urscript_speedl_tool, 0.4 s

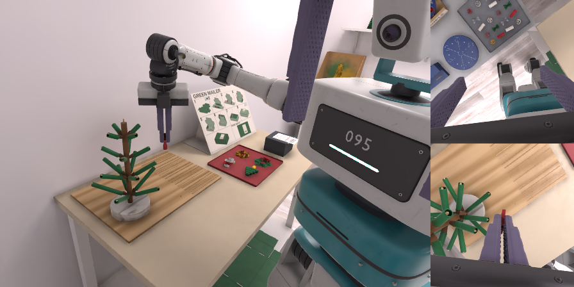R -125 326 694, -2 98 19, 99 -1 17, 6. L 120 79 196, 0 100 0, -42 0 91, 128. Base. Camera 581, 3 43 90, 100 -8 0

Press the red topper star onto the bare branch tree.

speedl(in_tool([0.014, -0.150, -0.213, 0.23, 0.04, -1.14]), a=5) # right
rq_move(254) # right
speedl(in_tool([0.000, 0.000, 0.000, 0.00, 0.00, 0.00]), a=5) # left
rq_move(0) # left
set_base([0.000, 0.000, 0.000])
